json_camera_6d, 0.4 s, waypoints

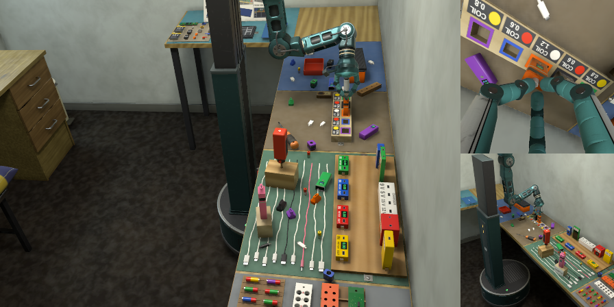R 468 -238 1917, 13 81 57, 20 -58 79, 10, tips 0 -12 152, 11 7 152, -12 7 152. Base. Camera 1148, -10 -79 -61
{"arm": {"position": [0.468, -0.238, 1.917], "rotation": [-0.972, -0.013, 0.235, 0.197, -0.585, 0.787], "gripper": 0.010, "thumb": [0.000, -0.012, 0.152], "index": [0.011, 0.007, 0.152], "middle": [-0.012, 0.007, 0.152]}, "base": [0.000, 0.000, 0.000]}

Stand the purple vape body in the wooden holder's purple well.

{"arm": {"position": [0.480, -0.230, 1.879], "rotation": [-0.989, 0.035, 0.146, 0.097, -0.594, 0.799], "gripper": 0.081, "thumb": [0.000, -0.050, 0.152], "index": [0.042, 0.025, 0.152], "middle": [-0.042, 0.024, 0.152]}, "base": [0.000, 0.000, 0.000]}
